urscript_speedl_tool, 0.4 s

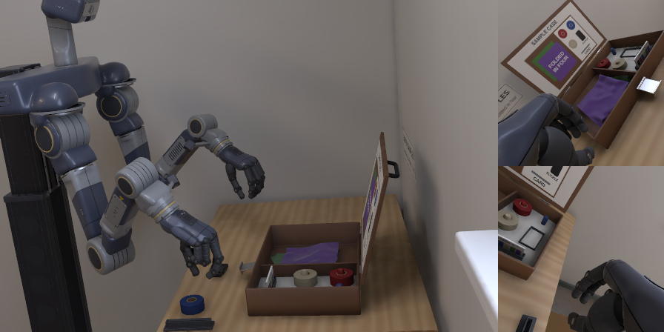R -153 546 1268, 1 100 0, 94 -1 -34, 19, tips 15 30 125, 24 63 126, 7 64 126, -10 40 66, -21 39 59. L -62 534 1736, 13 99 -10, -79 17 60, 20, tips 15 -29 124, 21 -65 125, 4 -64 125, -12 -65 121, -27 -67 109. Base. Camera 696, -3 25 97, 99 10 0

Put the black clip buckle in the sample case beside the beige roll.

speedl(in_tool([0.168, -0.056, 0.050, 0.00, 0.00, -0.89]), a=5) # right
rq_move(46) # right
set_thumb([0.000, -0.076, 0.000]) # right
set_index([0.000, 0.078, -0.001]) # right
set_middle([0.000, 0.075, -0.001]) # right
set_ring([0.000, 0.000, 0.000]) # right
set_little([0.000, 0.000, 0.000]) # right
speedl(in_tool([0.001, 0.001, 0.000, 0.00, 0.00, 0.00]), a=5) # left
rq_move(200) # left
set_thumb([0.000, 0.000, 0.000]) # left
set_index([0.000, 0.000, 0.000]) # left
set_middle([0.000, 0.000, 0.000]) # left
set_ring([0.000, 0.000, 0.000]) # left
set_little([0.000, 0.000, 0.000]) # left
set_base([0.000, 0.000, 0.000])
